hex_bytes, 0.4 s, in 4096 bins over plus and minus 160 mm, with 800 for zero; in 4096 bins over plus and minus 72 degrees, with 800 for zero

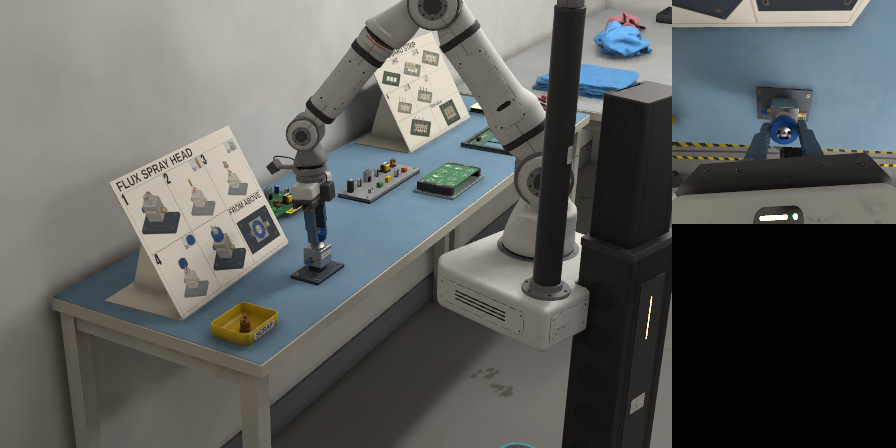R -42 825 1935, 10 99 -4, 38 0 93, 38. Camera 918, 0 38 92, 100 0 0

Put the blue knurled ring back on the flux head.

8097FF822800800800FFF
